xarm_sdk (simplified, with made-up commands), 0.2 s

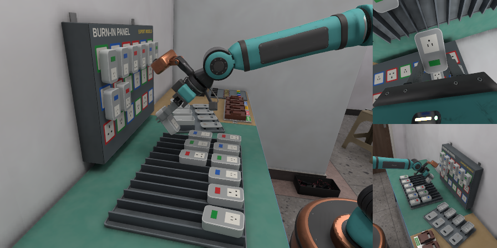R 809 -252 179, 63 -23 -74, 42 90 8, 53. Camera 927 427 437, -24 -89 -39, -97 25 4
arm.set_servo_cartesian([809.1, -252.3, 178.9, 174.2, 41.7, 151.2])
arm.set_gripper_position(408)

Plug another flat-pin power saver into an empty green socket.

arm.set_servo_cartesian([815.5, -293.6, 198.5, 175.1, 53.9, 150.8])
arm.set_gripper_position(368)
